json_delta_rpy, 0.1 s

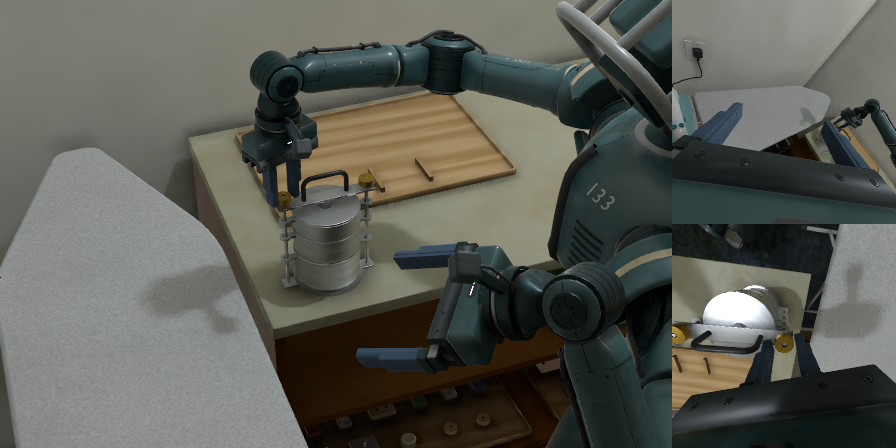R 550 -249 185, 1 -1 -100, 73 69 0, 30. L 362 312 451, 84 -37 -39, -27 -92 28, 110. Base. Camera 333 1161 1199, 8 -79 -60, -100 -8 -2

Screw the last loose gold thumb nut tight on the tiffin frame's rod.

{"right": {"position": {"x": 0.0, "y": -0.1, "z": 0.4}, "rotation": {"roll": 0.2, "pitch": -0.2, "yaw": 12.1}}}
